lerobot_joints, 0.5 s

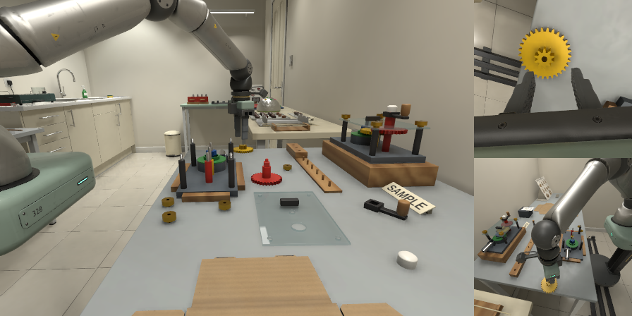R joints -35 57 19 64 -17 63 32, 517 466 864, 0 0 -100, 37 -93 0, 44. Torso joints 491. Base. Camera 451 -409 1029, 5 96 -28, 100 -6 -1
{"j1.pos": -34.7, "j2.pos": 56.5, "j3.pos": 18.9, "j4.pos": 63.5, "j5.pos": -17.5, "j6.pos": 62.6, "j7.pos": 31.7, "grip.pos": 40, "t1.pos": 491.4, "forward.pos": 0.0, "left.pos": 0.0, "turn_left.pos": 0.0}

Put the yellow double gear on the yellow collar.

{"j1.pos": -36.7, "j2.pos": 59.8, "j3.pos": 17.3, "j4.pos": 58.1, "j5.pos": -16.4, "j6.pos": 64.3, "j7.pos": 37.4, "grip.pos": 40, "t1.pos": 491.5, "forward.pos": 0.0, "left.pos": 0.0, "turn_left.pos": 0.0}
